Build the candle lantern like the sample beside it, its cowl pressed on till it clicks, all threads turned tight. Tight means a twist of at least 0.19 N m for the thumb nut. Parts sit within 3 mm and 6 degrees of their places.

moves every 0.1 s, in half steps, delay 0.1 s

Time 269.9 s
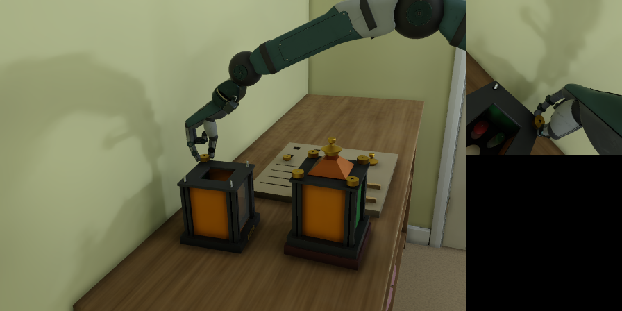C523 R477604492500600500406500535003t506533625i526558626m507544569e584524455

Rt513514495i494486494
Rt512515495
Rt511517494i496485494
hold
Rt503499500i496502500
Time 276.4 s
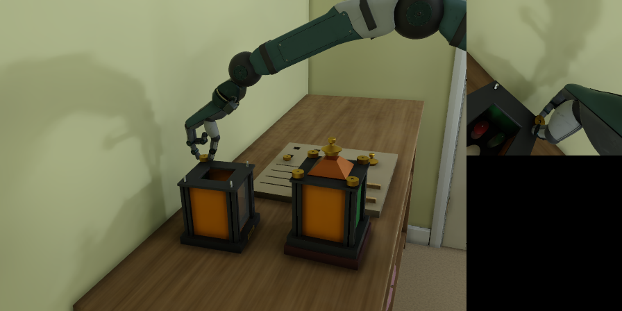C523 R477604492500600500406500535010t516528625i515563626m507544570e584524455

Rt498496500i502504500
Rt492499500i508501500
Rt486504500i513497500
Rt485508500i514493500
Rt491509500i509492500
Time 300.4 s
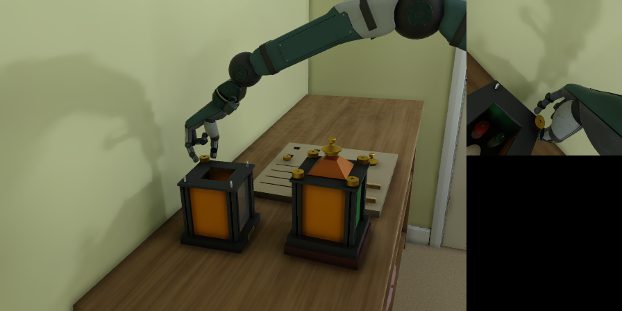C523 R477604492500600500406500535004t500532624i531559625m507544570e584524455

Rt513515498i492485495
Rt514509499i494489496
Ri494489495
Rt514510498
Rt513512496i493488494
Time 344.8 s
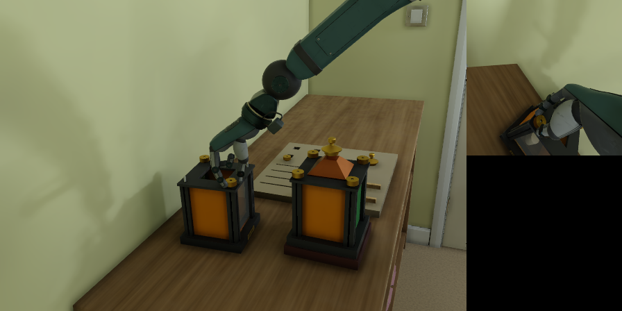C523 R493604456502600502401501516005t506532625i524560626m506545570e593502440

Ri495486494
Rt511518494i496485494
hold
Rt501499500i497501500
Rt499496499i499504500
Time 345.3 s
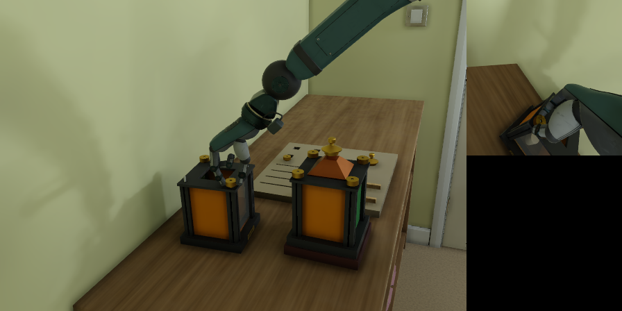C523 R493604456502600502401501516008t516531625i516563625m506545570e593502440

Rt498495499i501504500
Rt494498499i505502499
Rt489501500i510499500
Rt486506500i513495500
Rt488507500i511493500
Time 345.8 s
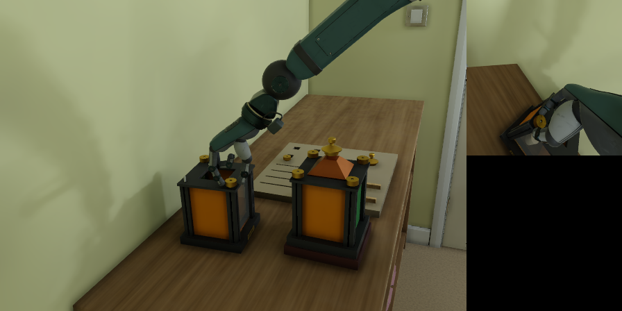C523 R493604456502600502401501516013t507527624i522566625m506545570e593502440

Rt497509500i504491499
Rt506513499i496488497
Rt513516498i492484495
Rt514510499i493489496
hold
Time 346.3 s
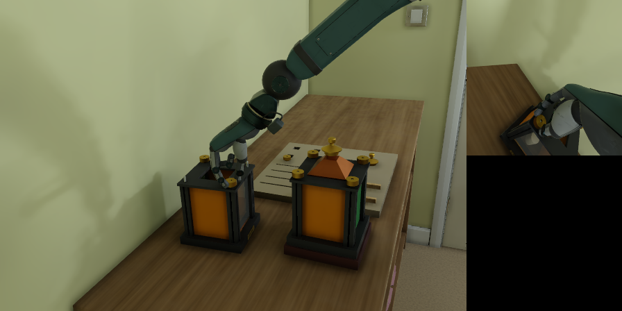C523 R493604456502600502401501516000t502536624i527557625m506545570e594502440

Rt514510498
Rt513512496i495489495
Rt513513496i495488495
Rt513514495i495487494
Rt513516494i496486494
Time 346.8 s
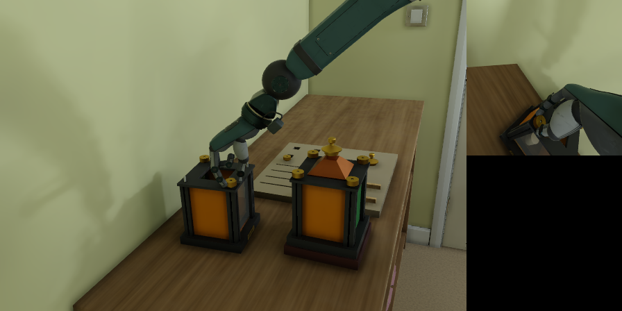C523 R493604456502600502401501516006t507532625i522561626m506545570e593502440

Ri497485494
Ri498484494
Rt503500500i497501500
Rt501497500i498503500
Rt500495500i499504500
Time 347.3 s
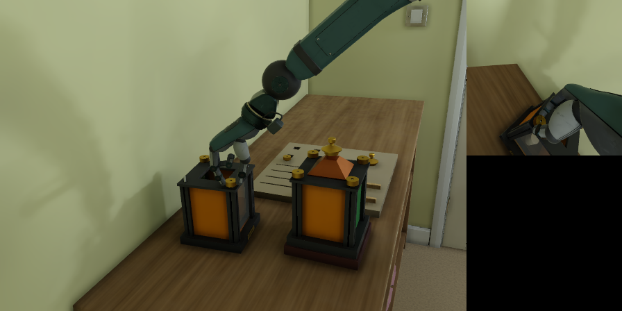C523 R493604456502600502401501516010t514530625i516564626m506545570e593502440

Rt498497499i503503499
Rt492499500i508500500
Rt487504500i512496500
Rt486507500i512493500
Rt493509500i507492500
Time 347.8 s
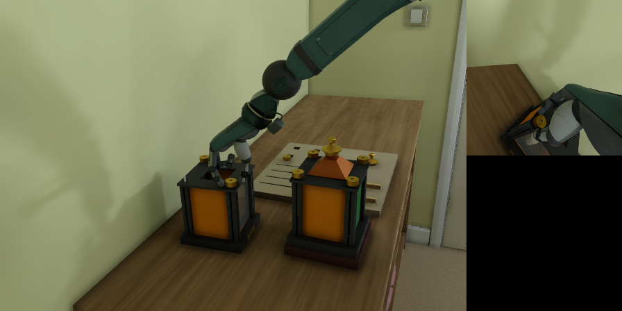C523 R493604456502600502401501516012t504528625i525565625m506545570e593502440

Rt503512499i500490498
Rt511515498i493485496
Rt513515497i492485494
Rt514509499i494489496
Rt514510498
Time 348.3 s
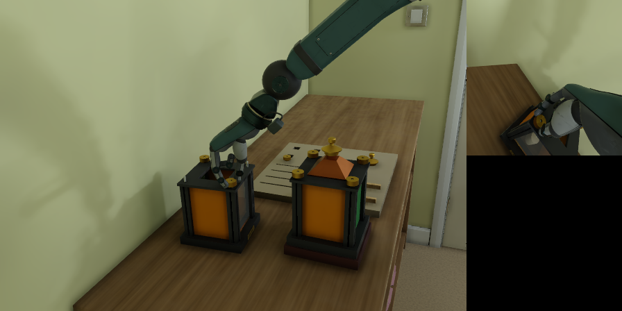C523 R493604456502600502401501516000t502536624i527558625m506545570e593502440

Ri495489495
Rt514512496i494488494
Rt514513495i494487494
Ri495486494
Rt513516494i496485494
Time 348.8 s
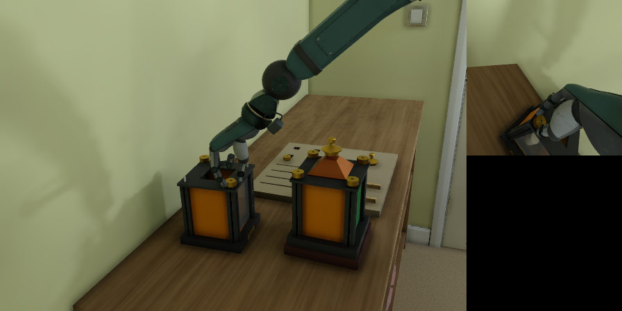C523 R493604456502600502401501516006t507532624i522561625m506545570e593502440

Rt512517494i497485494
hold
Rt503498500i497502500
Rt502496500i499504500
Rt499496500i500504500
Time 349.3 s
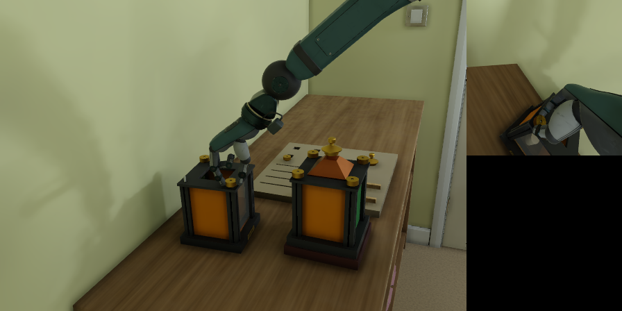C523 R493604456502600502401501516010t514529624i516565625m506545570e593502440

Rt495498500i506501500
Rt489502500i511498500
Rt486506500i513494500
Rt489508500i509493500
Rt498510500i502491499
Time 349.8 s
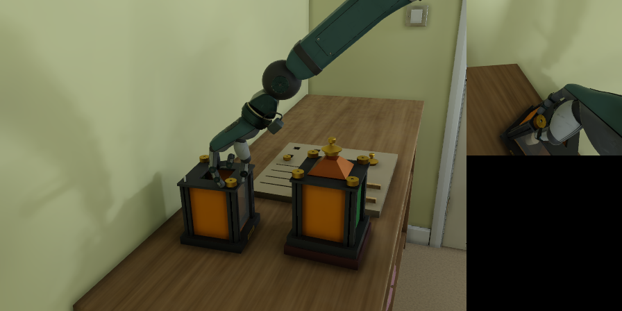C523 R493604456502600502401501516010t502530625i528564626m506545570e593502440

Rt508514498i495487496
Rt513516497i492484494
Rt515510498i494488496
hold
Rt514510498i495488496
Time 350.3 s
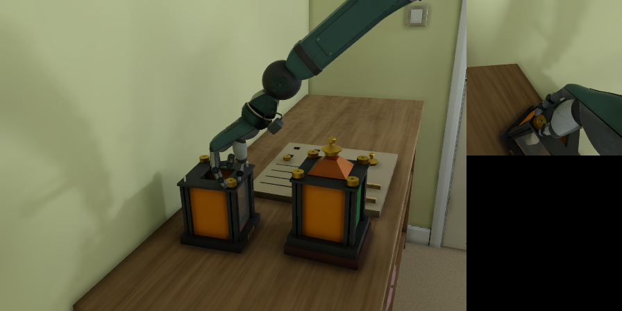C523 R493604456502600502401501516001t503535624i526558625m506545570e593502440

Rt513512497i494488495
Rt514513496i494487494
Rt514514495i495486494
Rt514516494i496486494
Ri496485494
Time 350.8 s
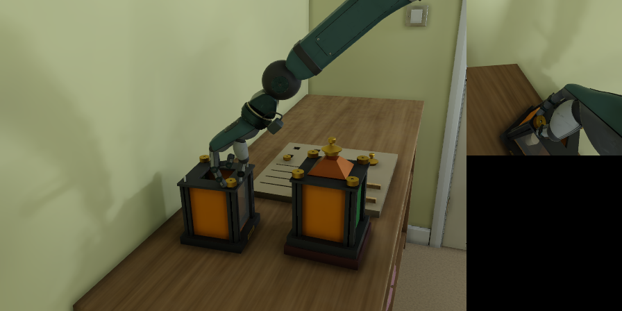C523 R493604456502600502401501516006t508531625i521562626m506545570e593502440

hold
Rt504499500i496501500
Rt502496500i498503500
Rt501496499i500504499
Rt497497499i504502499
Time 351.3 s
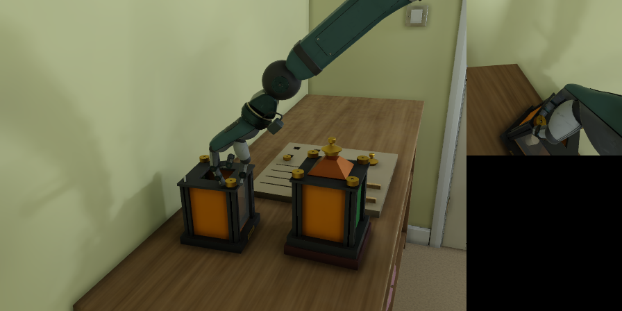C523 R493604456502600502401501516012t514528625i515566626m506545570e593502440

Rt491501500i509499500
R500500500t487505500i513495500
Rt487508500i512493500
Rt494509500i505492499
Rt504512499i497489498
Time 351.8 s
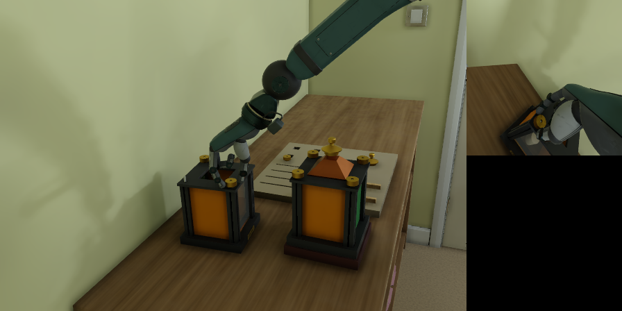C523 R493604456502600502401501516007t500531624i530562625m506545570e593502440

Rt512515498i493485496
Rt515511499i493488496
hold
Rt514510498
Rt514512497i495488495
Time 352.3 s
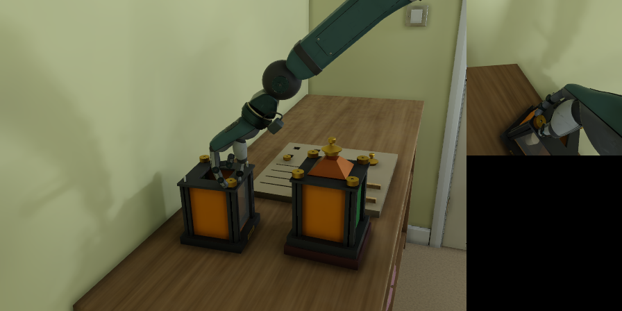C523 R493604456502600502401501516002t503534625i526559626m506545570e593502440

Rt514513496
Rt514515495i495487494
Rt513516494i495486494
Ri495485494
Ri496484494
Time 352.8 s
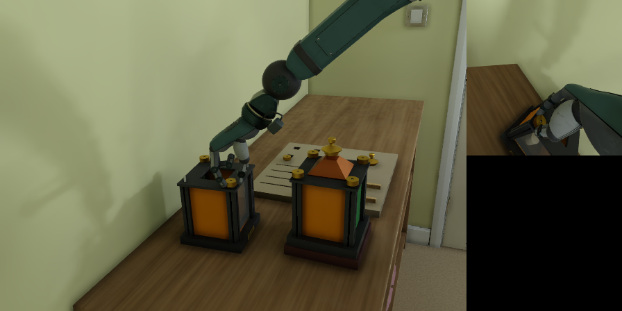C523 R493604456502600502401501516007t511531625i521562626m506545570e593502440

Rt502500499i496501499
Rt500498499i498503499
Rt499496499i500505499
Rt497497500i502503500
Rt492499500i507501500
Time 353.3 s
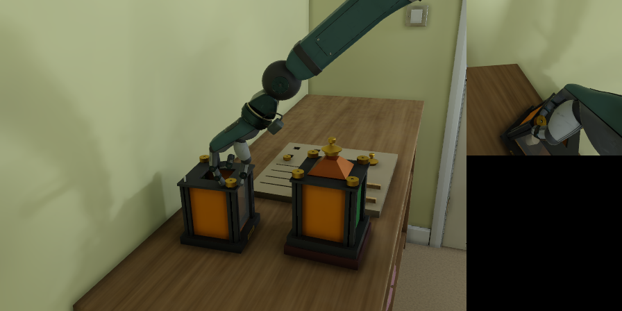C523 R493604456502600502401501516013t515527624i516567625m506545570e593502440

Rt487503500i511496500
Rt486507500i512493500
Rt491508500i508492500
Rt501511499i501490499
Rt510515498i495486496
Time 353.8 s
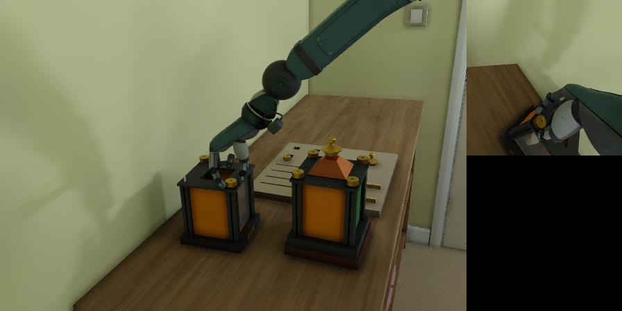C523 R493604456502600502401501516005t499533624i530561625m506545570e593502440

Rt513516497i492484495
Rt515510499i494489496
Ri494489496
Rt514511497
Rt514513496i494489495
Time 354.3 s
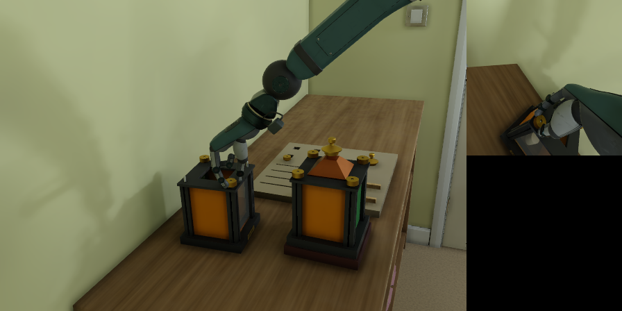C523 R493604456502600502401501516003t504533625i526558625m506545570e593502440

Rt514514495i494488494
Rt513515495i494487494
Rt512517494
Ri497485494
Rt509518494
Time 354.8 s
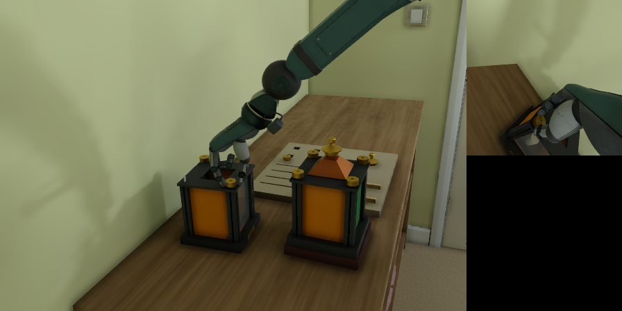C523 R493604456502600502401501516008t512531625i518562626m506545570e593502440

Rt502499500i498502500
Rt500496500i500504500
Rt498495500i501504500
Rt494497499i504502499
Rt489501500i510499500
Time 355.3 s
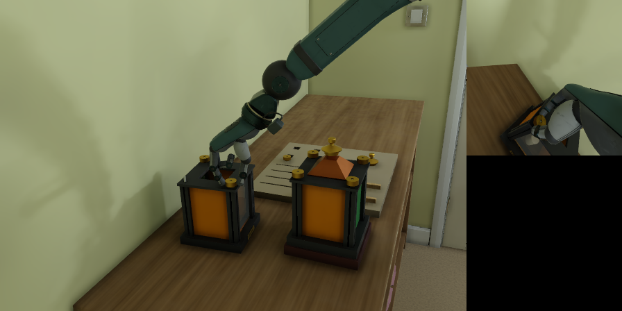C523 R493604456502600502401501516014t514527625i516567625m506545570e593502440

Rt486506499i513495500
Rt488507500i511493500
Rt497509499i504491499
Rt506513499i496488497
Rt513516498i492484495
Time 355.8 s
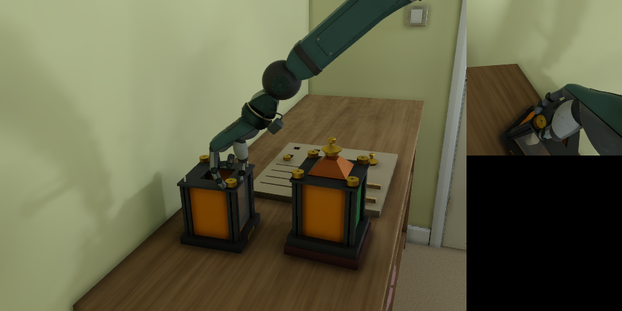C523 R493604456502600502401501516002t500534624i530559625m506545570e593502440

Rt514510499i493489496
Rt514510499
Rt514510498
Rt513512496i495489495
Rt513513496i495488495
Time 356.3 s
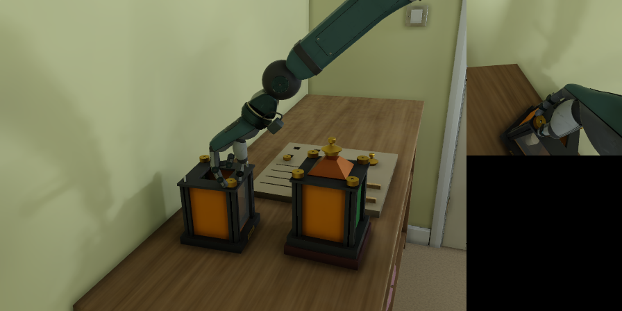C523 R493604456502600502401501516003t505533625i525559625m506545570e593502440

Rt513514495i495487494
Rt513516494i496486494
Ri497485494
hold
Rt503500500i497501500
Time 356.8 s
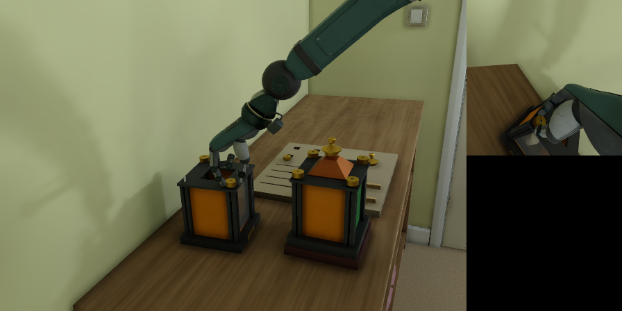C523 R493604456502600502401501516008t512531624i518563625m506545570e593502440

Rt502497500i498503500
Rt501496500i499504500
Rt498497500i502503500
Rt492499500i508500500
Rt487504500i512496500
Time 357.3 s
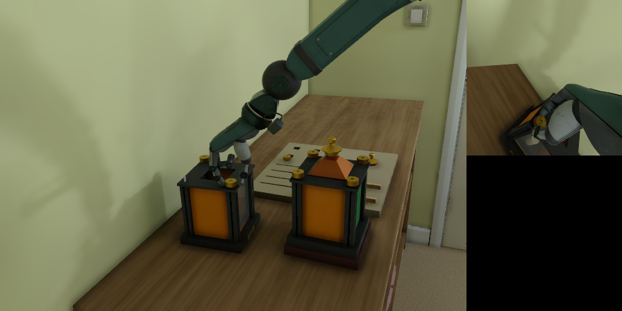C523 R493604456502600502401501516014t513527625i517567626m506545570e593502440

Rt487507500i513493500
Rt493509499i507492499
Rt503511499i499489498
Rt511515498i493485496
Rt513515498i492485495
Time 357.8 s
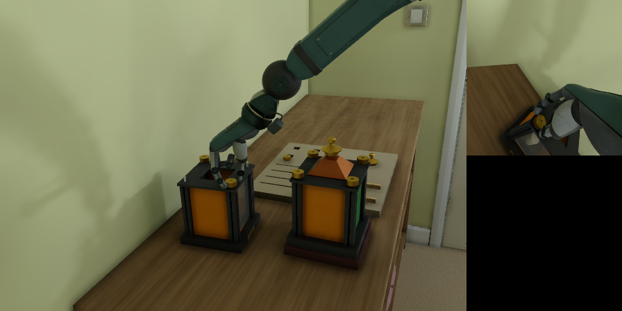C523 R493604456502600502401501516000t501535624i529557625m506545570e593502440

Rt514510499i494489496
Rt513510498i494489495
Rt514511497
R500502500t514512496i494488494
Rt514514495
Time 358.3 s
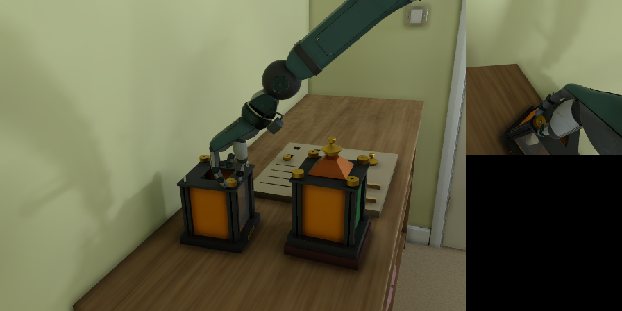C523 R493604456502600502401501516003t505533625i525559626m506545570e593502440

Ri495486494
Rt513516494i496485494
Rt512517494
Ri498484494
Rt503498500i497502500
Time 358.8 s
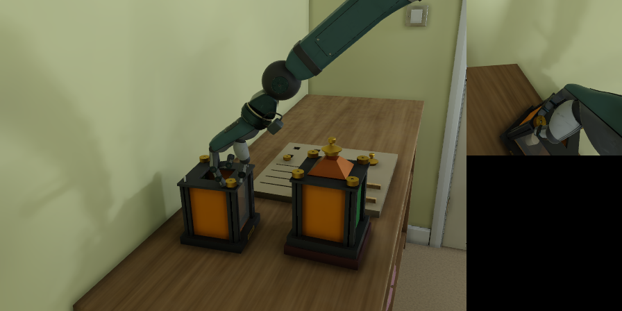C523 R493605456502600502401501516008t512530624i517563625m506545570e593502440

Rt502496500i499505500
Rt499496500i501504500
Rt494498500i506501500
Rt489502500i511498500
Rt486506500i513494500
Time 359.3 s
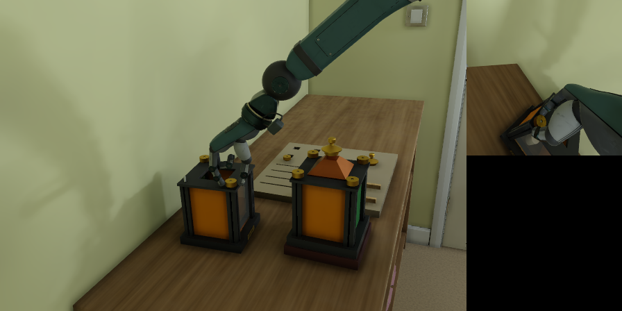C523 R493605456502600502401502516014t511526625i519567626m506545570e593502440

Rt490508500i509493500
Rt498510499i502491498
Rt508514498i495487496
Rt513516497i492484495
Rt515510499i494488497
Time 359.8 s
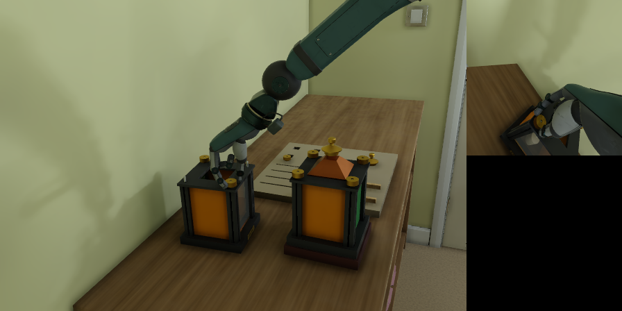C523 R493605456502600502401502516000t501536624i528558624m506545570e593502440

Ri495489496
Rt514511497i495488495
Ri494488494
Rt514513495
Rt514514495i495487494
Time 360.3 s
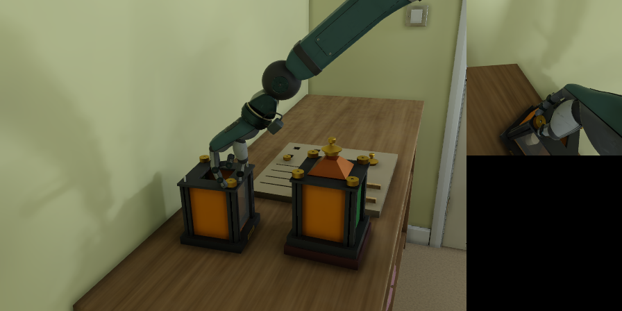C523 R493605456502600502401501516004t505533624i524560625m506545570e593502440

Rt514516494i496486494
Ri496485494
Rt512517494
Rt505499500i497501500
Rt503497500i499504500
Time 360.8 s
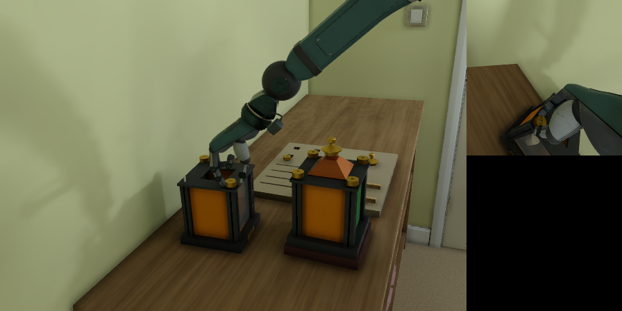C523 R493605456502600502401501516009t512530624i516563625m506545570e593502440

Rt501496500i500505500
Rt497497500i503503500
Rt491500500i509499500
Rt487505500i513495500
Rt487508500i512493500
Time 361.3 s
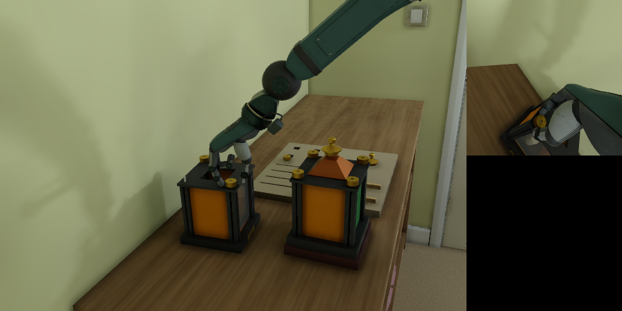C523 R493605456502600502401501516014t508527624i521567626m506545570e593502440

Rt494509499i505492499
Rt504512499i497488498
Rt512515498i493484495
Rt515510499i493488496
hold
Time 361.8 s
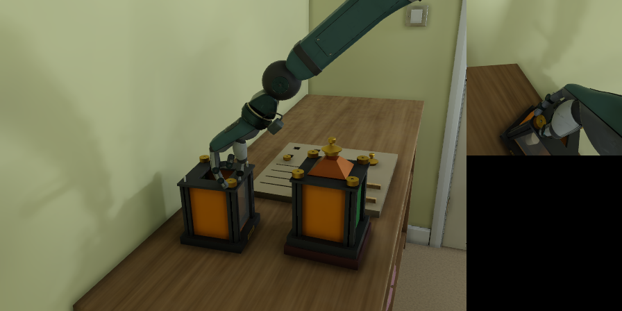C523 R493604456502600502401501516000t502536624i528557625m506545570e593502440

Rt514510498
Rt514511497i495489495
Rt514513496i494488494
Rt514514495
Rt514515495i495486494
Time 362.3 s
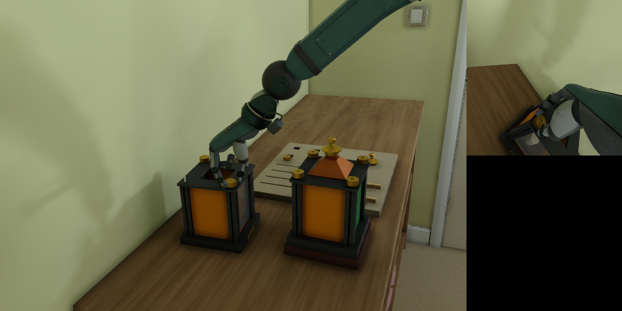C523 R493605456502600502401501516004t505533624i522560625m506545570e593502440

Rt514516495
Ri498485495
Rt507499500i497501500
Rt506497500i498503500
Rt505495500i499505500
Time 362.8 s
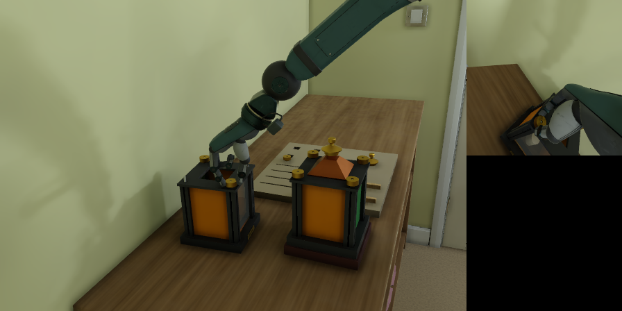C523 R493605456502600502401501516009t511530625i516564626m506545570e593502440

Rt500497500i501503500
Rt493499500i506501500
Rt488503500i512497500
Rt486507500i513494500
Rt491508499i508493499
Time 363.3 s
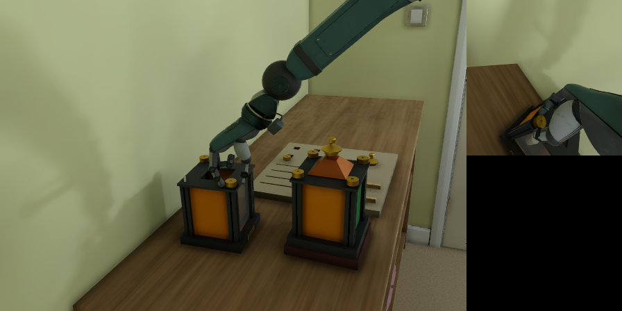C523 R493605456502600502401501516012t505528625i524566626m506545570e593502440

Rt500511499i500490498
Rt510514498i494486496
Rt513516498i492484495
Rt514510499i494489497
hold
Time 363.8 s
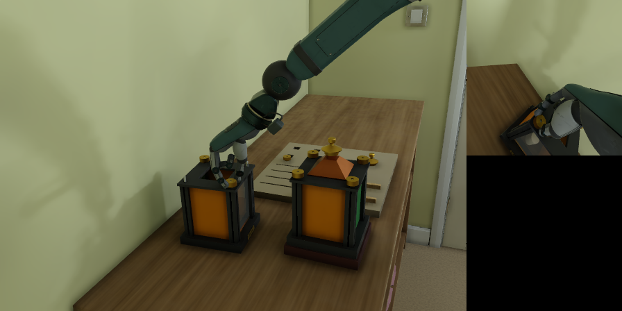C523 R493604456502600502401501516000t502536624i526557625m506545570e593502440

Rt515510497i496489495
Rt515512496i495489494
Rt515513496
Rt515514495i494488494
Rt515515495
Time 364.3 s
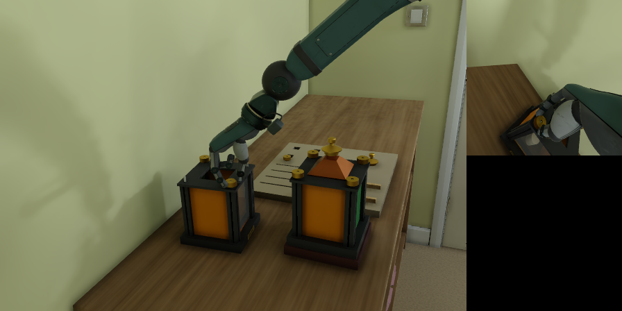C523 R493605456502600502401501516003t504534624i523559625m506545570e593502440

Rt515515495i496486495
hold
Rt508498500i497503500
Rt507495500i499506500
hold
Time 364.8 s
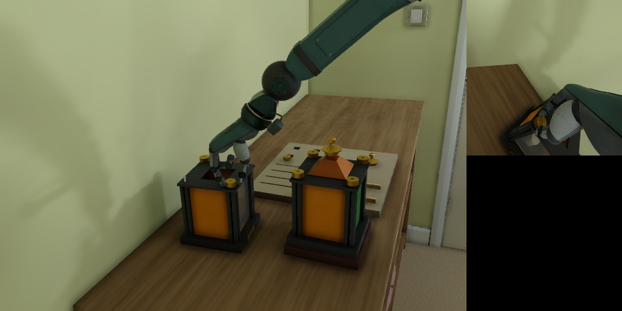C523 R493605455502600502401501516010t510529624i516563625m506545570e593502440

Rt498498500i504503500
Rt490502500i509499500
Rt486506500i513495500
Rt488507500i511493500
Rt497509500i505491499
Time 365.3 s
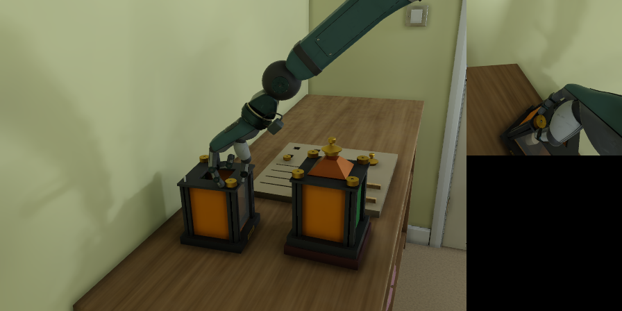C523 R493605456502600502401501516010t502530624i527565625m506545570e593502440

Rt506513499i496487497
Rt512516498i492484495
Rt515510499i494489496
Ri495490496
Rt515510498i495490496
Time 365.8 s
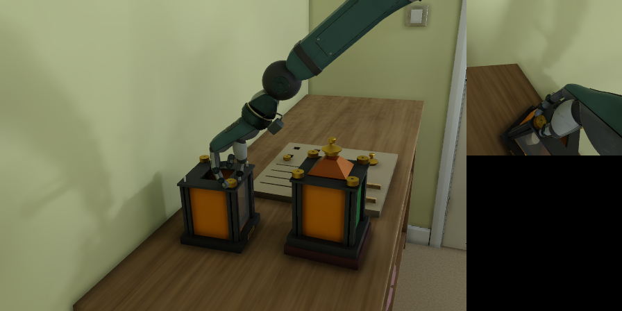C523 R493605456502600502401501516000t501535624i527557625m506545570e593502440

Rt515511497i494489495
Rt516512496i494489495
Rt516513496i494489495
Rt517515496
Rt517516495i496487495
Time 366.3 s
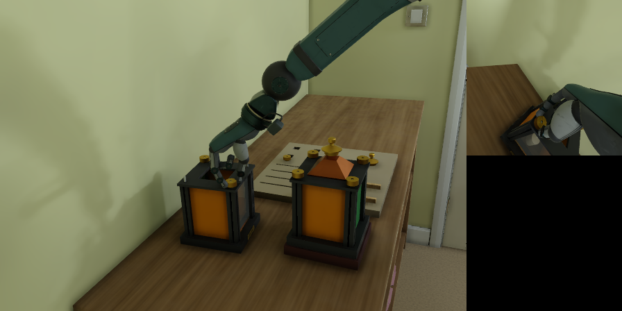C523 R493605455502600502401501516004t502532623i521559625m506545570e593502440

hold
Rt513516495i499487495
Rt511508498i499494497
Rt511498500i498504499
Rt511495501i498507500
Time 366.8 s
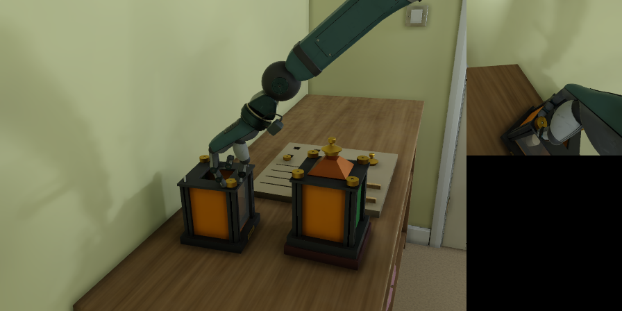C523 R493605455502600502401501515007t504531623i518561625m506545570e593502440

Rt509496501
hold
hold
hold
hold
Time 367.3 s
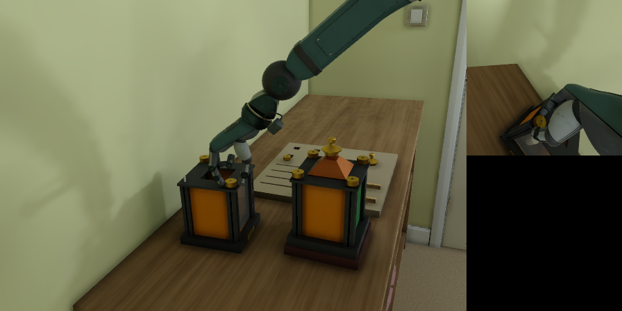C523 R493605456502600502401501516015t514526624i516568625m506545570e593502440

Rt501500500m500500502
hold
Rm500500502
R500492500m500500502
R500482500
R500470500
R501464502t500495500i499505500m500499501
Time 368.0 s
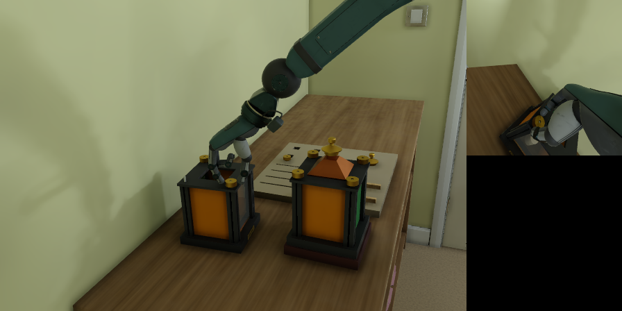C523 R493602456502600502401501516015t515526624i516568625m506544573e595501440

R514462515496508501500t500492500i499508500
R531468534493518500500
R547484552490526503500
R557502565488532504500
R561514570488534504500
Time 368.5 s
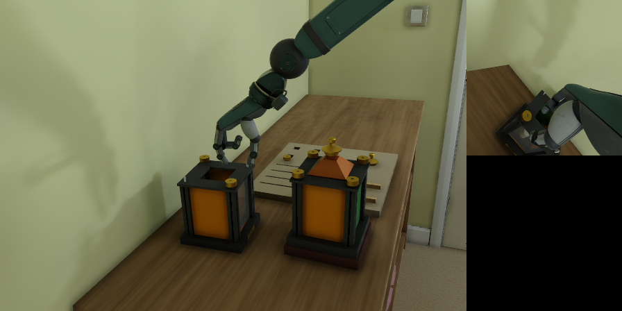C523 R500595463500600496405501530026t515518624i515576625m506543574e602494443

R562516571488534504500
R563516570488534507500
R563516570488534507500
R563514570489534508500
R565516571490534507500
